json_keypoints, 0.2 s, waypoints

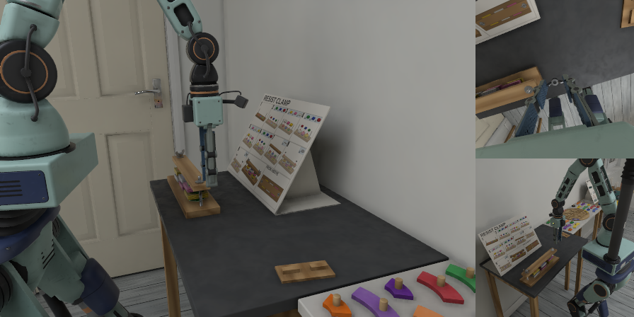R 363 103 127, 0 -1 -100, 16 -99 1, 39. Base. Camera 355 -714 386, 9 96 -26, 99 -10 -3
{"arm": {"points": [362.2, 104.5, 247.3, 357.9, 132.4, 127.0, 367.5, 74.5, 127.6]}, "base": [0.0, 0.0, 0.000]}

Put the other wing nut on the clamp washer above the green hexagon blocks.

{"arm": {"points": [362.4, 153.4, 257.3, 358.7, 177.4, 137.1, 367.4, 127.2, 137.6]}}
